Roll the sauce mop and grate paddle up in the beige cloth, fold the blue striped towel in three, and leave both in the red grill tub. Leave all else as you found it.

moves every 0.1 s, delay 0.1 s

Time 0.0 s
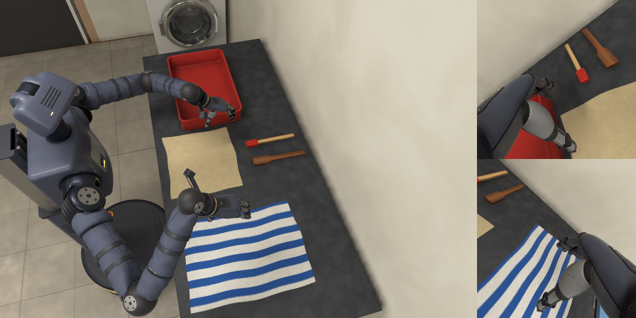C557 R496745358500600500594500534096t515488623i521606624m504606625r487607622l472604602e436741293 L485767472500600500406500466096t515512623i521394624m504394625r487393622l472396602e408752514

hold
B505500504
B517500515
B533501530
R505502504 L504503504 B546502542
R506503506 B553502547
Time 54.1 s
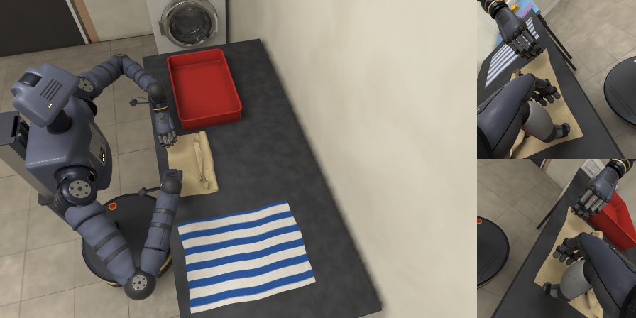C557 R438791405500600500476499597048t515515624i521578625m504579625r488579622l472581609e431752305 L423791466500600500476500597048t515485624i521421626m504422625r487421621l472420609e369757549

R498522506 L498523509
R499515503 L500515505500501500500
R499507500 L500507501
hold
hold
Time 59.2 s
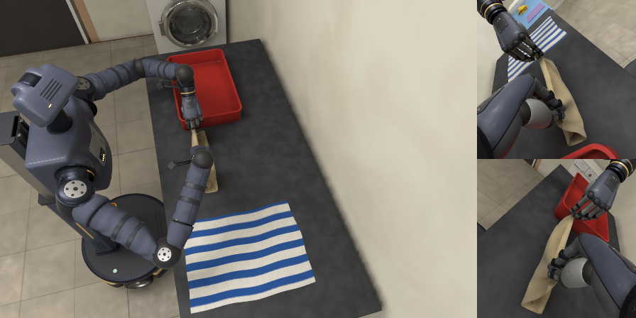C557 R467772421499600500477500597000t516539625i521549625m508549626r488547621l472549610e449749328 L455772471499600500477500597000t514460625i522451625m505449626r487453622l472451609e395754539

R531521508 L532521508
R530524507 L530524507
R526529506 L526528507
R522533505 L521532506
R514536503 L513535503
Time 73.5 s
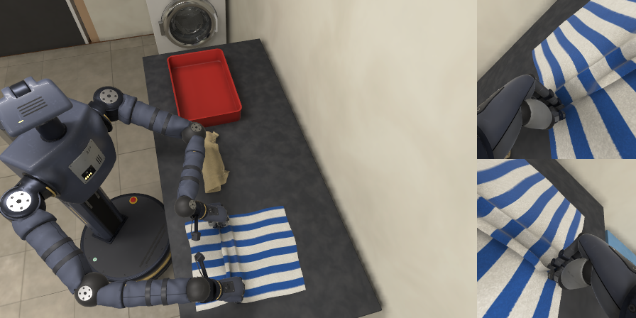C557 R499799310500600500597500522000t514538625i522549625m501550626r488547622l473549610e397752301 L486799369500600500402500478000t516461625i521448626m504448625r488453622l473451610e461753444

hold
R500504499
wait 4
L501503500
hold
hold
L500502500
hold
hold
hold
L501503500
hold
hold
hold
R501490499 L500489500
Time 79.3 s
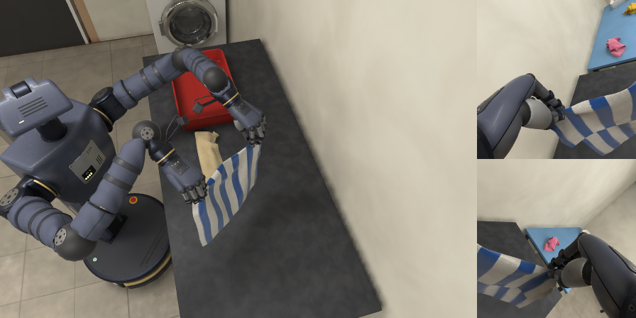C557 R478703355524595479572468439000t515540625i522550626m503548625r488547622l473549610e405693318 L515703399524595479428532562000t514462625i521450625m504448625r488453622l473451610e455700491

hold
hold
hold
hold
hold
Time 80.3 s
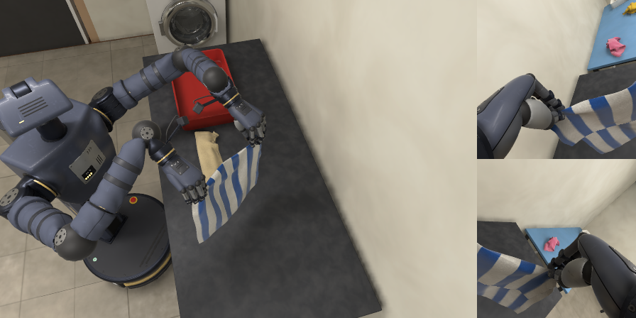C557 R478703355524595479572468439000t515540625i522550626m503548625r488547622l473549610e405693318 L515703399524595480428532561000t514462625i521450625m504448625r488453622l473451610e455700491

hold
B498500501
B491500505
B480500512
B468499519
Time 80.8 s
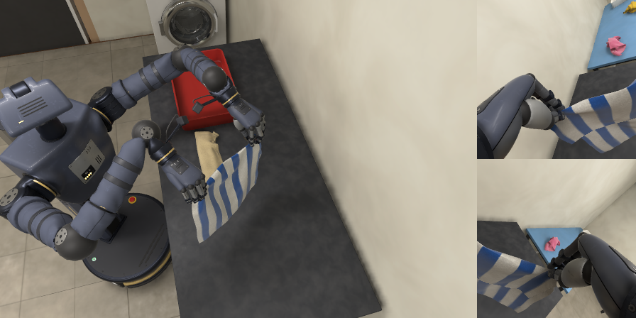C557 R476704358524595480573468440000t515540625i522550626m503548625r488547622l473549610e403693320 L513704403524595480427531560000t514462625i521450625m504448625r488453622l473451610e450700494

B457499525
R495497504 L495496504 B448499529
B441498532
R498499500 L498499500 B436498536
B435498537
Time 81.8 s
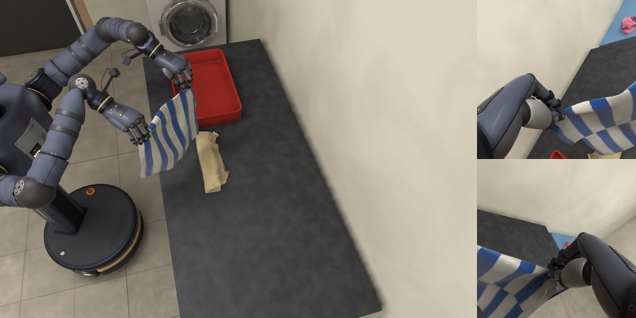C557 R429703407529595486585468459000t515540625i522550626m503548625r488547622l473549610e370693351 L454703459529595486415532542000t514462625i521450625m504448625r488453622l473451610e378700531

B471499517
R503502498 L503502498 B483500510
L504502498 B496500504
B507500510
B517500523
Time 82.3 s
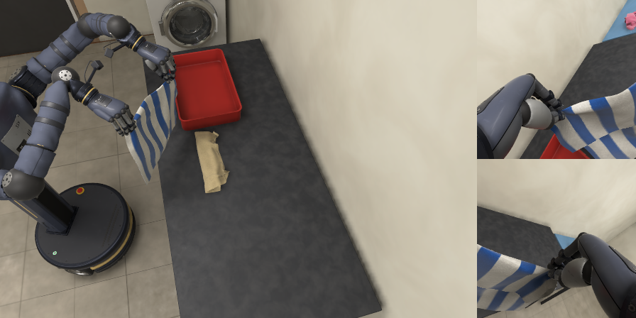C557 R419703414530595487587467462000t515540625i522550626m503548625r488547622l473549610e360693357 L442703467530595487413532538000t514462625i521450625m504448625r488453622l473451610e359700537

L503501502 B526501537
R502500504 L501501505 B535501550
B542502560
R502501503 L501501502 B548503567
B552503573
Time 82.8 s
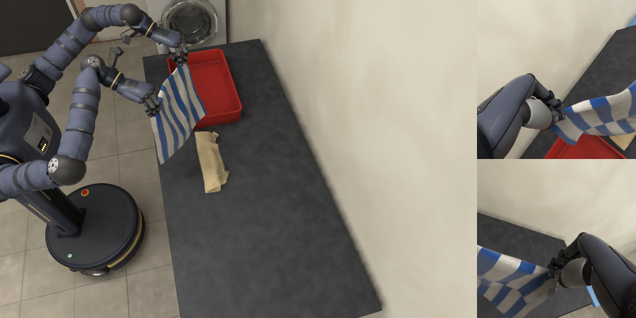C557 R438703438531595492592468477000t515540625i522550626m503548625r488547622l473549610e386693369 L452703494531595493408532523000t515462625i521450625m504448625r488453622l473451610e359700547

L500500501 B555504575
B556504577
B556504576
B553504572
B548503567
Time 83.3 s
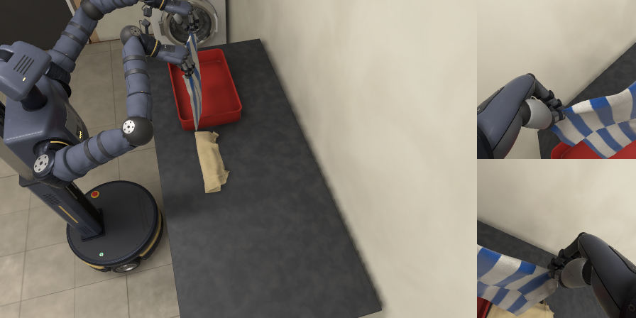C557 R460703484532595501595468504000t514540625i522550626m503548625r488547622l473549610e428693403 L458703542532595501405532496000t515462625i521450625m504448625r488453622l473451610e353700566

B542503557
B536502548
R498498497 B528502536
L500499498 B518501524
L500498497 B508501510
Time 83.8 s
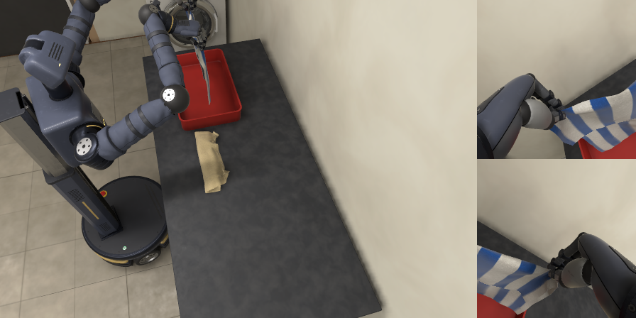C557 R467704518531595507592468521000t514540625i522550626m503548625r488547622l473549610e452693435 L454704574531595507408532479000t516462625i521450626m504448625r488453622l473451610e345700579

R498498496 L499498495
hold
hold
hold
R501501502 L501501502
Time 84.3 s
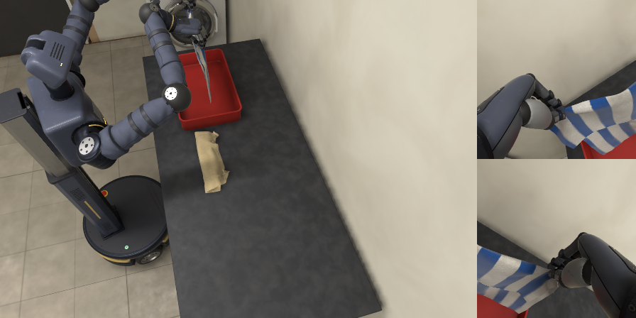C557 R467703518531595507592468522000t514540625i522550626m503548625r488547622l473549610e454693437 L454703574531595508408532478000t516462625i521450625m504448625r488453622l473451610e345700580

hold
hold
B500500500
hold
hold
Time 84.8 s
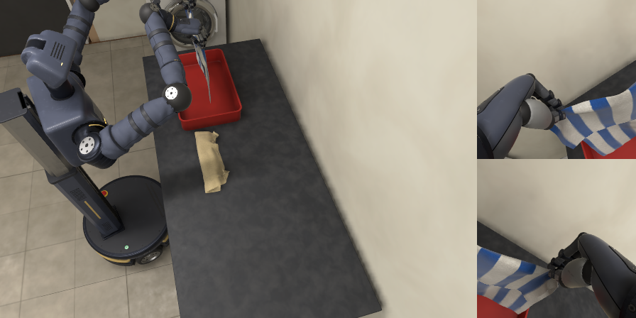C557 R467703518531595507592468522000t514540625i522550626m503548625r488547622l473549610e454693437 L454703574531595508408532478000t516462625i521450625m504448625r488453622l473451610e345700580

hold
hold
hold
hold
hold
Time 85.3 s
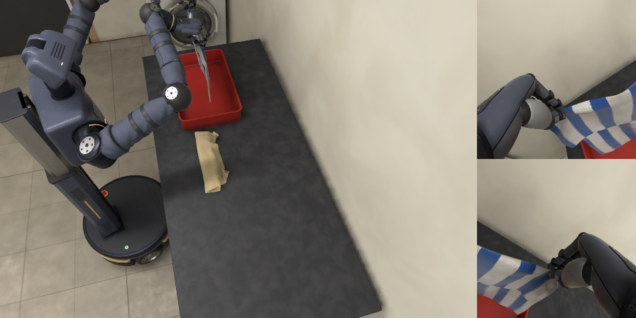C557 R467703518531595507592468522000t514540625i522550626m503548625r488547622l473549610e454693437 L454703574531595508408532478000t516462625i521450625m504448625r488453622l473451610e345700580

hold
hold
hold
hold
hold
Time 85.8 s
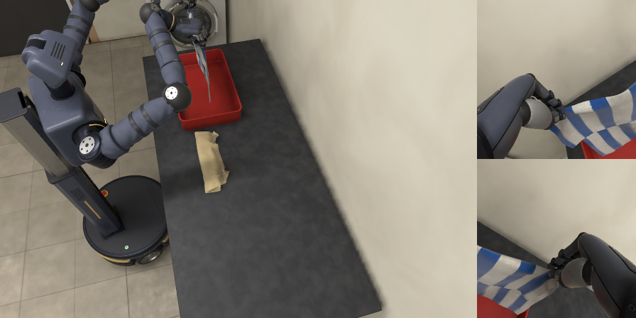C557 R467703518531595507592468522000t514540625i522550626m503548625r488547622l473549610e454693437 L454703574531595508408532478000t516462625i521450625m504448625r488453622l473451610e345700580

hold
R497516500499500503500e502501496 L497516501499500503500
R495532501499499505500e503499493 L495532502499499505500
R497539501499499506500e503498491 L496539502498499505500
R499538500499500506500e502498492 L499538501498500505500
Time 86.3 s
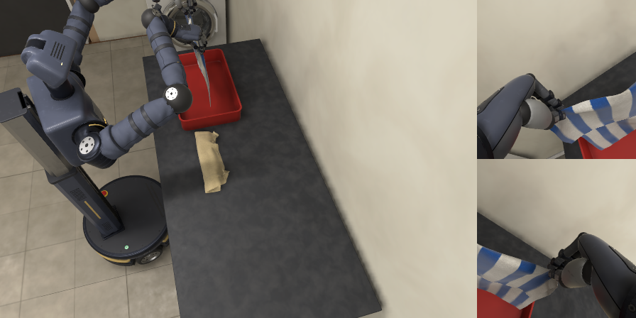C557 R466712518527596507593472523000t514540625i522550626m503548625r488547622l473549610e455693436 L452712575527596507407528477000t516462625i521450626m504448625r488453622l473451610e344702581

R502538500499500505500e505507495 L501539501499500505500
R506537501499500504500e507514499 L506537501499500504500
R515533503 L515533503
R523529506 L523529505
R528527507 L528527507
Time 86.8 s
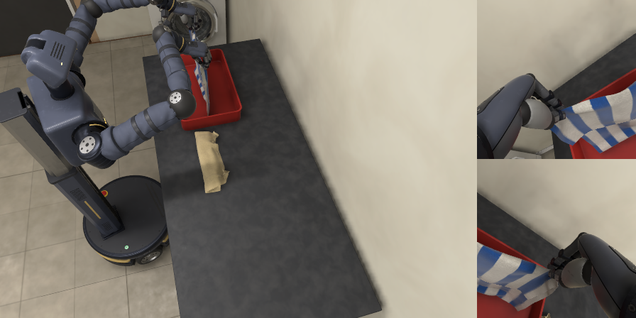C557 R470731519520598505595479523000t514540625i522550626m503548625r488547622l473549610e458698433 L456731576520598504405521477000t516462625i521450626m504448625r488453622l473451610e346709583

R528527507 L529526507
R528526507 L528526507
R528525507 L527526507
R528525507 L527526507e525507492
R528526507 L528525507e524509491
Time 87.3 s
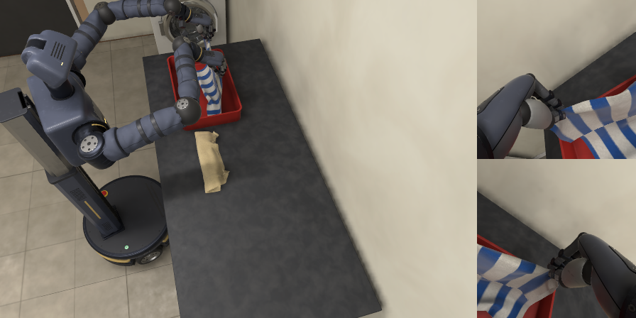C557 R485746523520598505595480523000t514540625i522550626m503548625r488547622l473549610e461707434 L471746579520598504405520477000t516462625i521450626m504448625r488453622l473451610e358715580

R528526506 L528525507e525513490
R528526507 L528526507e527514488
R527526507 L528526507e529513485
R523525506 L524525506
R505523501501500499500 L505523501501500499500
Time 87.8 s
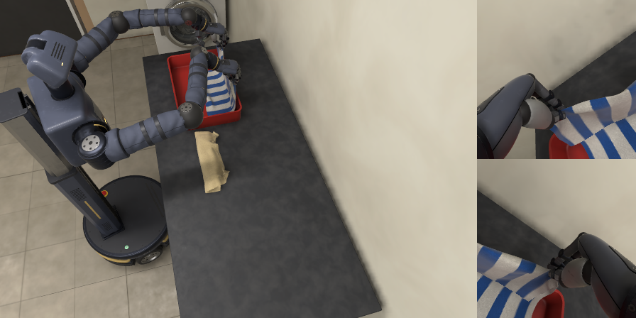C557 R500760527520598505595480523000t514540625i522550626m503548625r488547622l473549610e462716437 L487760583520598504405520477000t516462625i521450626m504448625r488453622l473451610e372721573

R483519495501500498500 L483519496501500497500
R468515492501500497500 L467515493501500497500
R463512491501500497500 L462512491501500497500
R463514491500500497500 L464514490500500497500
R467518490500500498500e501504499 L467518491500500498500
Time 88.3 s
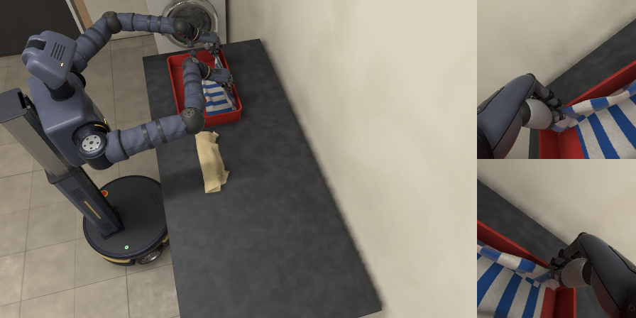C557 R489769524524597507594475523000t514540625i522550626m503548625r488547622l473549610e463722435 L475769580525597506406525477000t516462625i521450626m504448625r488453622l473451610e363725579

R472524492500500498500 L472524492500500498500
R476528494501500497500 L476529493501500497500
R477533495501500496500 L478533494501500497500
R479533495501500496500e497517507 L479533495500500497500e488512503
R479533494500500497500e496516508 L479533495500500497500e479518503
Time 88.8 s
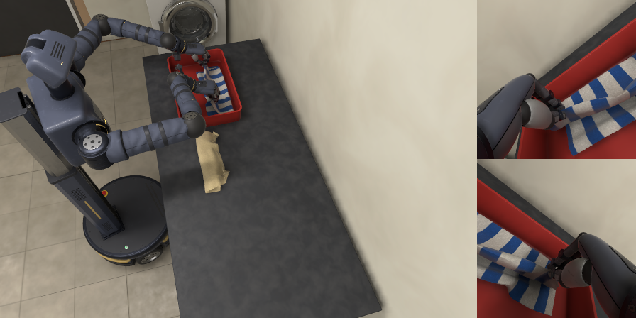C557 R475784521530595508592469523000t514540625i522550626m503548625r488547622l473549610e463728436 L461784577530595507408530477000t516462625i521450625m504449625r488453622l473451610e348732584

R480530494500500497500e496517508 L480529495501501496500
R487519497e497510506 L486519497
Re499503502 L496507498500500499500
hold
L501500499
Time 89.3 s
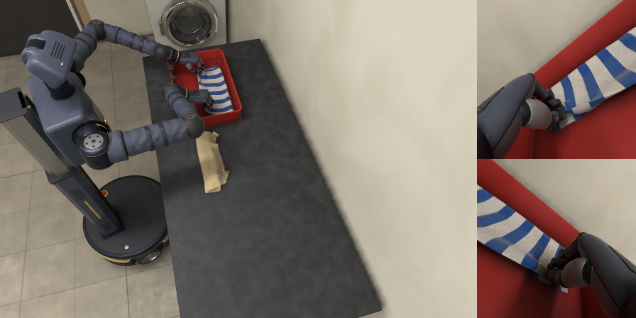C557 R468794519533594508591466523000t514540625i522550626m503548625r488547622l473549610e462734439 L455794575534594508409535478000t516462625i521450625m504449625r488453622l473451610e340740585

hold
hold
R500500499
R501500499 L501500500
R501500499
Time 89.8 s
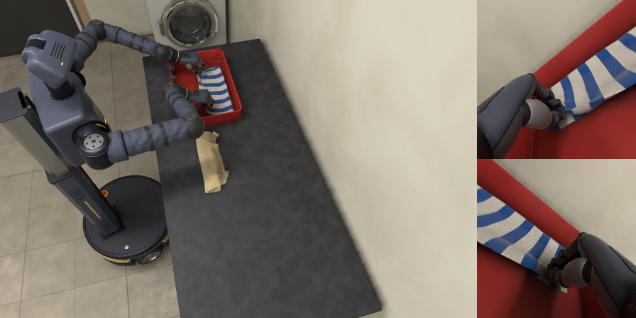C557 R468794519533594508591466523000t514540625i522550626m503548625r488547622l473549610e462734439 L455794575533594508409534478000t516462625i521450625m504449625r488453622l473451610e340740585

hold
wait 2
Rt505536482i496479490m502490495r500501500l499500500 Lt504463481i498520491m501510496
Rt503519493i498495498m501505500r498514503l496512502 Lt502477490i500507497m500499499r499490502l497490502
Rt501482503i501527504m499532504r497535504l495532502 Lt499508499i501481502m499484501r498472503l497478503
Rt500455500i502548501m499549500r497549500l499543497 Lt498531500i500465501m499465501r498463501l500462499
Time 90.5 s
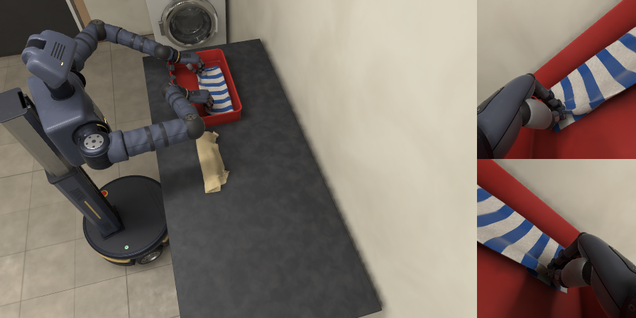C557 R469794519533594508591466523000t514540625i522550626m505550626r487550623l471552610e462734438 L455794575533594508409534478000t516462625i521450626m505448625r487451622l472449610e340740585

Rt502449499i499545500r501535498l502533494 Lt499538500i499462499m500468500r500470498
Rt500467496i498524497r503517497l504520493 Lt500527499i499478498m500481499r502485497l502483497
Rt500488497i498511497m500509498r503509497l503511495 Lt500510499i500492499m500492499r502493498l502494498
Rl502505498 Ll501497499
Rl501502499 Li500499500
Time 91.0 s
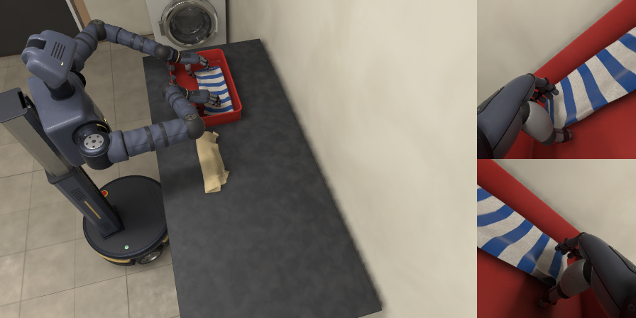C557 R469794519533594508591466523093t515492624i521599626m504600626r487600622l472601604e462734438 L455794575533594508409534478070t515496624i521411626m504411626r487411622l473411609e340740585

hold
Lt500499500
R500499500 L500499500
Rt500501500
hold
R500497500 L500497500
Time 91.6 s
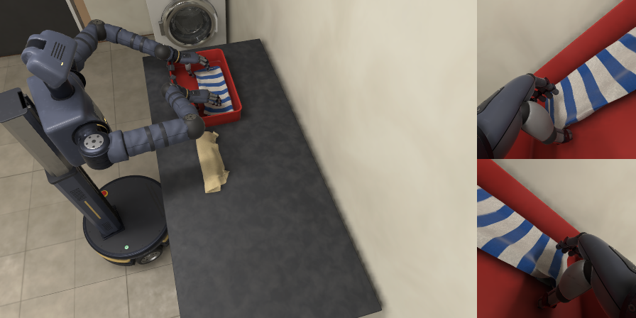C557 R469794519533594508591466523094t515492624i521602625m504602625r488602621l472601604e462734439 L455794575533594508409534478070t515496625i521410626m504410625r487410622l473410609e340740585

R500486499 L500486500
R500472499 L500472500
R500459499 L499459499
R500455496e503474493 L495455499500499501500e498488501
R502462481500500503500e507475479 L480461501499497503500e483479504
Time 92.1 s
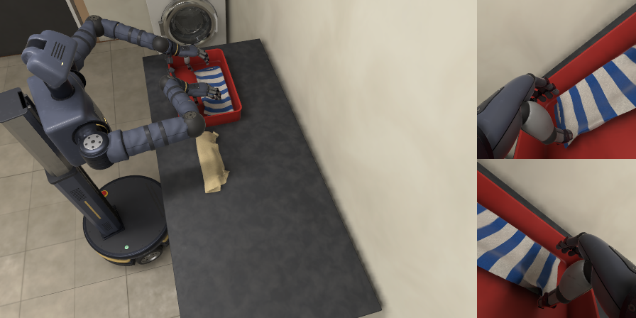C557 R469780519533594508591466523094t515492624i521602625m504602625r488602621l472601604e463729437 L455780575533594508409534477070t515496625i521410626m504410625r487410622l473410609e339735586

R503474465499500505500 L463473503498494505500
R504487454498501506500 L452483504497492506500
R505496450498500507500 L448492504497492507500
R505500450498500508500e507498446 L447497506497492507500
R505501450498500508500e502495447 L446498506496492507500
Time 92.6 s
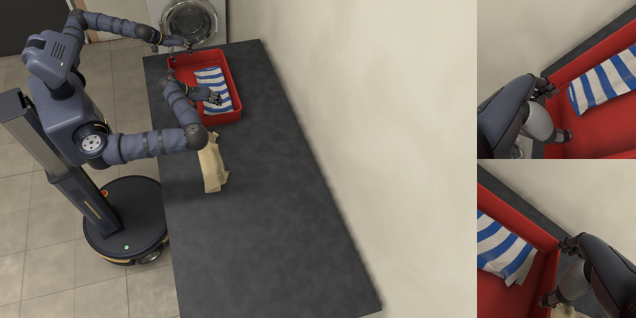C557 R470771498523597506594476523094t515492624i521602625m504602625r488602621l472601604e467722418 L433770577523597508409525465070t515496625i521410626m504410625r487410622l473410609e323728587

R505500450498500507500 L446497505496491507500
R505500449498500507500 L446497505497491507500
R505500449497500507500 L446497505497492508500
R505502451498500507500 L447497505496492508500
R504510454498501507500 L450496506496492507500
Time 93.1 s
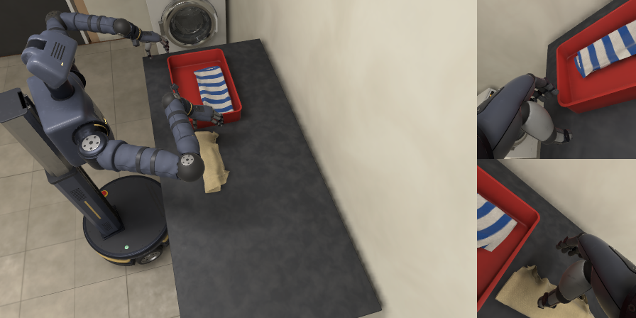C557 R472772468509600503597490524094t515492624i521602625m504602625r488602621l472601604e464722382 L401768581509600504415509449070t515496625i521410626m504410625r487410622l473410609e295727580

R504519457498501507500e482508453 L454495505497493506500
R504527464498500505500e482508462 L461493505498494506500e472501484
R503530471499500504500 L469493504498495505500e480505488
R502521483499500503500 L482496502499497503500e489505493
Le497501498
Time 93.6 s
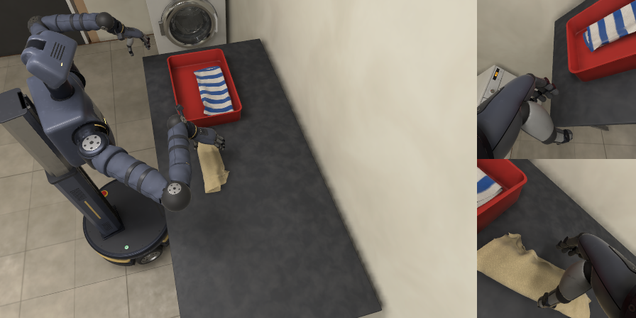C557 R473783451500600501597500524094t515492624i521602625m504602625r488602621l472601604e456726365 L382765583501600501420501441070t515496625i521410626m504410625r487410622l473410609e283728574

hold
hold
hold
hold
hold
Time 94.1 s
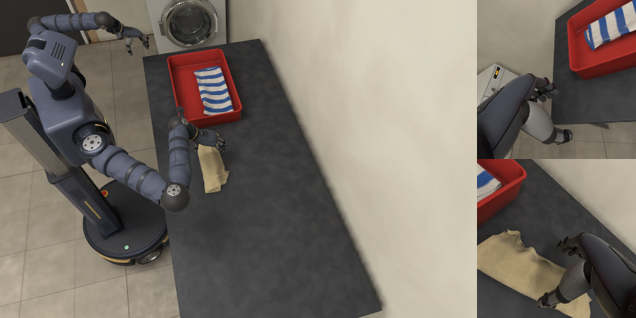C557 R473784450500600500597500524094t515492624i521602625m504602625r488602621l472601604e455727363 L382765583500600501420500440070t515496625i521410626m504410625r487410622l473410609e282729573

hold
L500500500
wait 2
R497517494500501500500
R494532490500503500500
R496534492
R499527497
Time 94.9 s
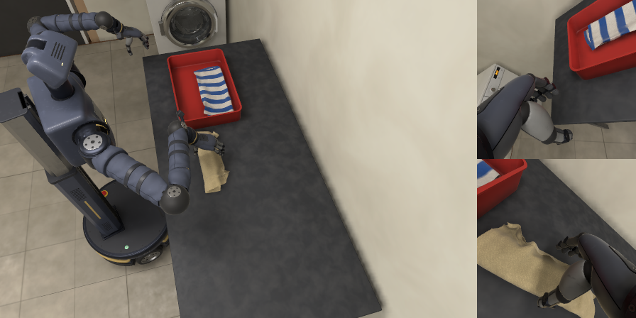C557 R472793448500600500598500521094t515492624i521602625m504602625r488602621l472601604e454731362 L382765583500600501420500440070t515496625i521410626m504410625r487410622l473410609e282729573

R499520500
R499513501
hold
hold
R500502499
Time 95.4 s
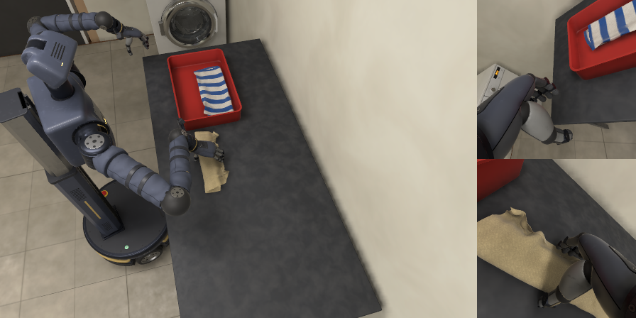C557 R471800448500600500598499521094t515492624i521602625m504602625r488602621l472601604e455733363 L382765583500600501420500440070t515496625i521410626m504410625r487410622l473410609e282729573

hold
Rt500506500i500495500m500495500r500495500l500497502
Rt500507500m500494500r500494500
Rt500507501i500495500r500494500l500497502
Rt500507501i500495500m500494501r500494500l500498501
Rt500506500i500495500m500494501r500494500l500497501
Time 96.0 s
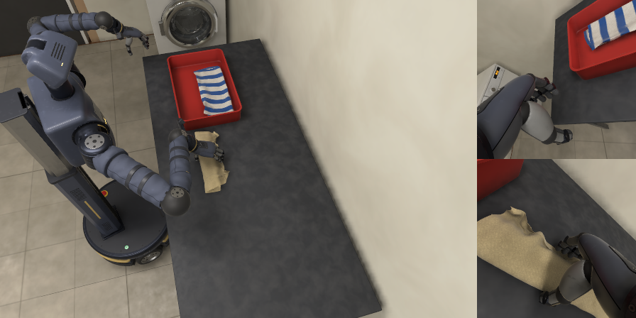C557 R472800448501600501598499521083t515499624i521596625m504599624r488597621l472598606e455733363 L382765583500600501420500440070t515496625i521410626m504410625r487410622l473410609e282729573

Rt500504500i500495500m500494501r500494500l500495502
R500503500t500504500i500495500m500494500r500494500l500495502
Rt500504500i500495500r500494500l500494501
R499503499i500495500m500495500r500495500l500495500
Ri500495500m500495501r500495500l500497500
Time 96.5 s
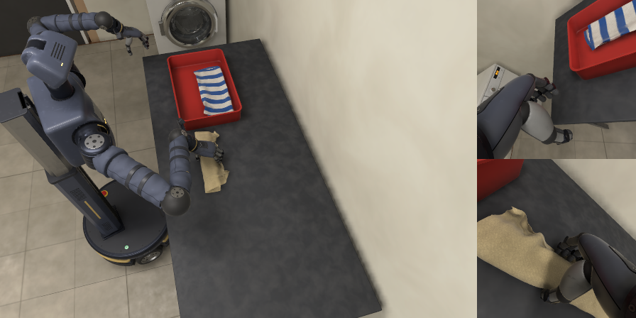C557 R472800448501600501598499521071t515504624i521588625m504593625r488587621l473589609e455733363 L382765583500600501420500440070t515496625i521410626m504410625r487410622l473410609e282729573

Rt500505500i500495500m500495501r500495500l499501499
Ri500495500m500495501r500495500l499503498
Rt500505500i500495500m500495500r500495500l499504498
Rt500505500i500495500m500495500r500495500l499506498
Rt500505500i500495500m500495500r500495500l499508498
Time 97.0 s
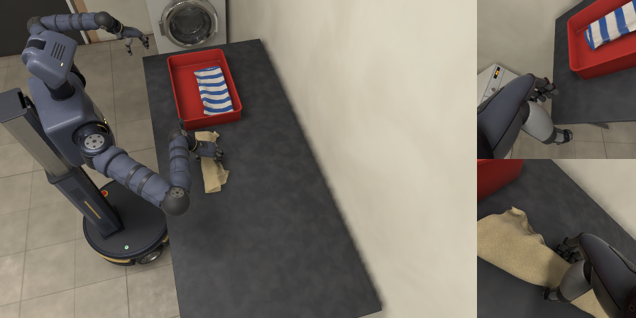C557 R472800448501600501598499521060t515508624i521581625m504587625r488578621l474583611e455733363 L382765583500600501420500440070t515496625i521410626m504410625r487410622l473410609e282729573

Rt500505500i500495500m500495500r500495500
Rt500505500i500495500m500495500r500495500
Rt500505500i500495500m500495500r500495500
Rt500505500i500495500m500495500r500495500
Rt500505500i500495500m500496500r500495500
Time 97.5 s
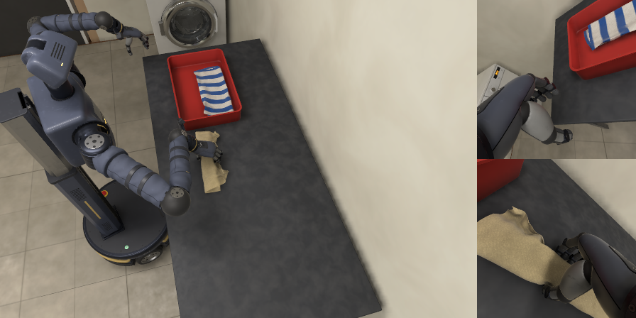C557 R472800448501600501598499521053t515511624i521578625m504581625r488573622l473590609e455733363 L382765583500600501420500440070t515496625i521410626m504410625r487410622l473410609e282729573

Ri500495500m500496500r500494500
Rt500501500i500494500m500496501
Rm500496501r500498499
Ri500494500m500495500r500499499
Rt500502500i500493500m500495500
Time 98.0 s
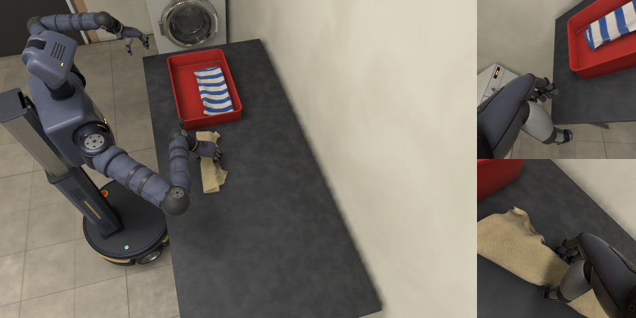C557 R472799448501600501598499521050t515509624i521574626m504575625r487570622l472590609e455733363 L382765583500600501420500440070t515496625i521410626m504410625r487410622l473410609e282729573

Ri500497499m500495500
Rt500502500m500495500
Rm500494500
Rt500509500i500495500m500498500r500499500
Rt501525497i500488498m500495498r500497499l500499500
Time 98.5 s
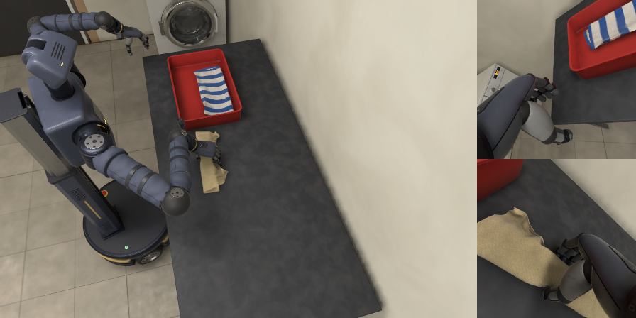C557 R472799448501600501598499521049t515507624i521573625m504571625r487570622l472590609e455733363 L382765583500600501420500440070t515496625i521410626m504410625r487410622l473410609e282729573

Rt503539492i500481495m500491497r500496499
R499503499t503544489i500478493m500488496r501495499l500498501
Rt503542488i499477493r501495499l500497501
Rt503542488m500487496
Rt503543488i499476493l500499500
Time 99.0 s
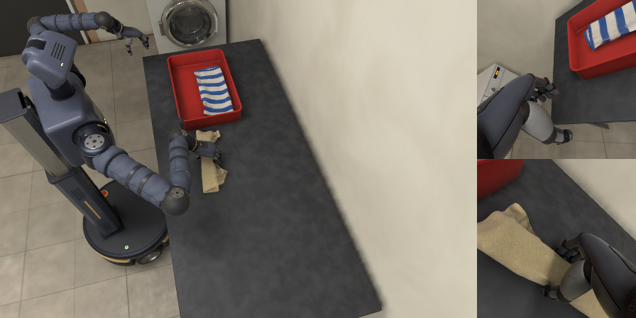C557 R472800448501600501598499521045t516512624i521572625m504571625r488570621l472587610e455733363 L382765583500600501420500440070t515496625i521410626m504410625r487410622l473410609e282729573

Rm501486497
Rt502543487i500475492m501485496
Rt502544487
Ri500474492l500499500
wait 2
R500493500
R500485499
